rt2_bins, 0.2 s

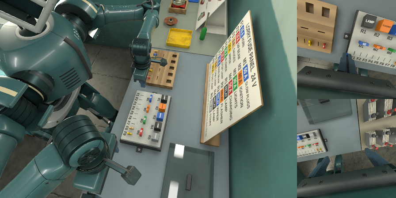R 342 -317 251, 0 0 -100, 0 -100 0, 110. L 330 110 83, 0 1 -100, -2 -100 -1, 4. Base. Camera 473 -401 726, -13 55 -82, 98 21 -2

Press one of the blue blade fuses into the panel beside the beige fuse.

0 128 128 128 128 128 128 0 127 91 129 128 128 128 255 128 128 128
